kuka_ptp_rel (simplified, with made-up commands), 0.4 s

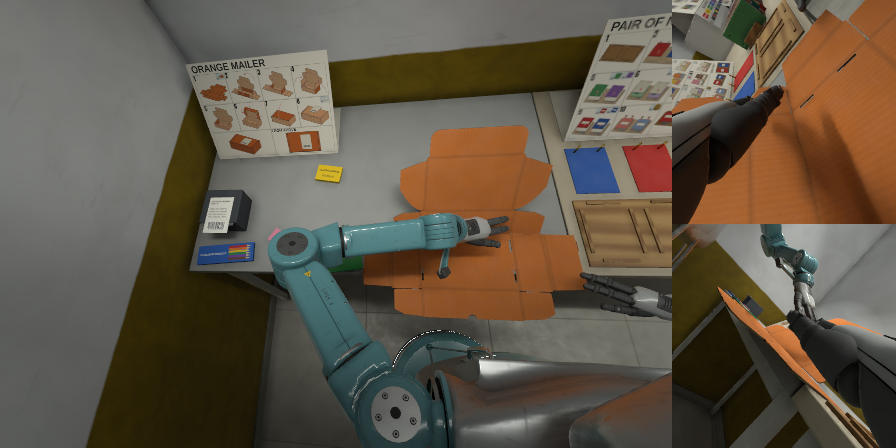R joints -24 54 -4 99 141 -54 -116, 293 -269 796, 24 57 -79, 30 73 62, 30, tips 56 103 74, 27 143 96, 5 153 102. L joints 77 41 -94 119 47 -46 11, 429 51 880, 24 4 -97, -27 96 -3, 30, tips 58 -102 75, 27 -143 97, 4 -153 102. Torso joints 306. Base. Camera 149 251 1648, 37 16 -91, 5 -99 -15

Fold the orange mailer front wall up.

R: GRIP(29.8)
L: GRIP(96.0)
L: SET_thumb({thumb_x -43.8, thumb_y 124.5, thumb_z 33.7})
L: SET_index({index_x -5.2, index_y 11.9, index_z 8.8})
L: SET_middle({middle_x 0.0, middle_y 18.8, middle_z 5.5})
